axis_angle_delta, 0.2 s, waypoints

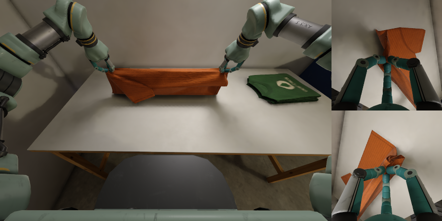R 640 -299 1010, 36 0 -93, -93 0 -36, 3, tips 0 -11 144, 8 3 143, -9 3 143. L 643 290 1011, 36 0 -93, 93 -1 36, 3, tips 0 11 144, 8 -4 143, -9 -3 143. Base. Head 0 48. Camera 105 0 1299, 67 0 -75, 0 -100 0

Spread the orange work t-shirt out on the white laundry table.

right position: -3.4 0.0 -2.6; rotation: -0.06 0.96 -0.26 1.5; gripper: 0.9; thumb: 0.0 1.6 -1.0; index: -2.1 -1.1 -1.5; middle: 2.3 -1.2 -1.6
left position: -3.4 0.1 -2.7; rotation: 0.03 1.00 -0.02 1.2; gripper: 0.8; thumb: 0.0 -1.7 -1.0; index: -2.2 1.2 -1.6; middle: 2.1 1.0 -1.4
base: 0.0 0.0 0.0
head: -0.1 0.0
